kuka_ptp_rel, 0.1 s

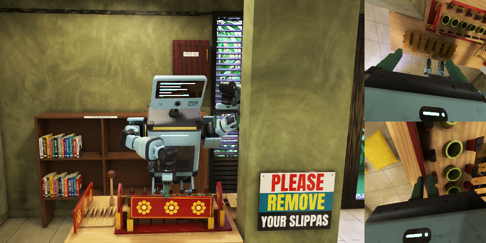R joints 122 6 -100 54 -81 87 -43, 626 -61 931, -2 -3 -100, -100 0 2, 11. L joints 158 47 -91 94 123 -115 55, 430 266 1233, 0 0 -100, 0 -100 0, 110. Torso joints 401. Base. Camera 2088 -91 1538, -98 7 -17, 7 100 1

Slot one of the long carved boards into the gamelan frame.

R: PTP_REL {A1 -0.34, A2 0.64, A3 0.17, A4 0.57, A5 -0.01, A6 -0.72, A7 -0.06}
R: GRIP(0.3)
